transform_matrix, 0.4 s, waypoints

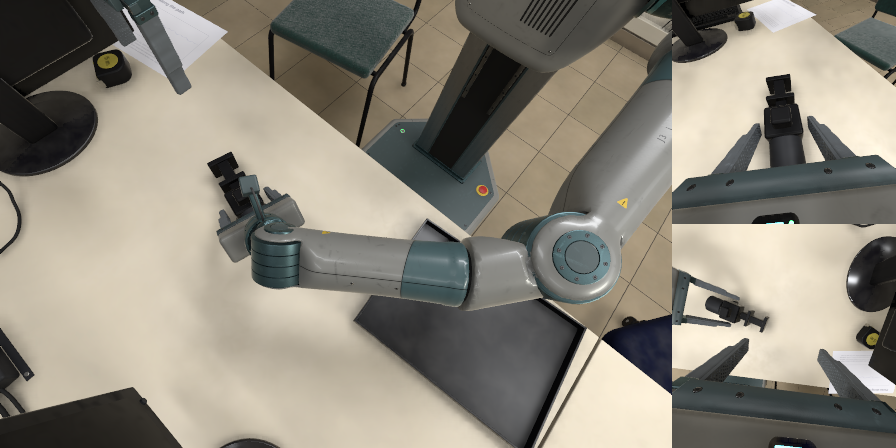R 629 -357 251, 0 0 -100, 0 -100 0, 128. L 664 -168 45, -18 -67 -72, -97 26 0, 86. Camera 751 116 633, -28 -20 -94, -67 74 4
right matrix: 1.000 0.000 -0.002 0.629 0.000 -1.000 0.002 -0.357 -0.002 -0.002 -1.000 0.251; gripper: 0.128
left matrix: -0.186 -0.966 -0.181 0.664 -0.696 0.260 -0.669 -0.168 0.693 0.002 -0.721 0.045; gripper: 0.086

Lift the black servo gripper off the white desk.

right matrix: 1.000 0.000 -0.001 0.629 0.000 -1.000 0.001 -0.356 -0.001 -0.001 -1.000 0.251
left matrix: -0.186 -0.966 -0.179 0.663 -0.696 0.258 -0.670 -0.169 0.694 0.000 -0.720 0.044
